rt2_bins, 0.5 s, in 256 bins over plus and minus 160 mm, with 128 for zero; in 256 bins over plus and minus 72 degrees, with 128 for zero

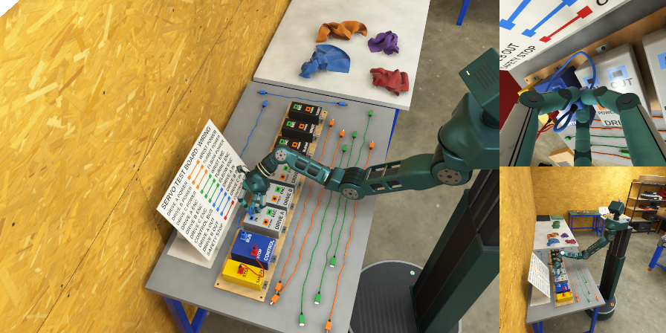R 666 -98 128, 19 35 -92, -94 -22 -28, 6, tips 0 -13 150, 6 3 148, -13 7 151. Base. Camera 558 840 1556, 7 -62 -78, -100 -5 -5

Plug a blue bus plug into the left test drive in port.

0 131 130 123 125 130 128 246 127 128 128 130 129 130 127 128 128 128 128 128
